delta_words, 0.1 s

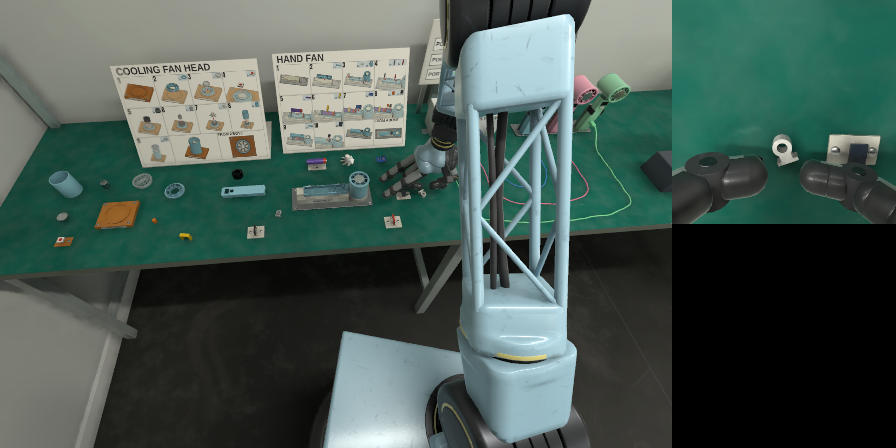R 270 758 631, -1 100 0, -100 -1 -7, 20, tips 0 -23 158, 30 125 157, 0 20 160, -30 125 157. Camera 796, 0 83 55, 100 0 0

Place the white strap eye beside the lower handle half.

R down 4 tipaway 0t500500500m500500500
